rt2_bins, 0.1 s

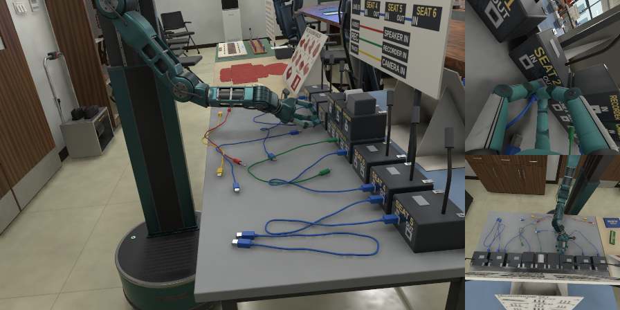R 173 626 43, 10 92 -37, 88 9 46, 5, tips 0 -15 151, -2 -1 142, -13 8 151. Base. Camera 1369 216 508, -90 7 -43, 12 99 -10

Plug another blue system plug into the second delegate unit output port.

0 128 129 128 128 128 128 255 128 128 128 127 128 127 128 128 128 128 128 128
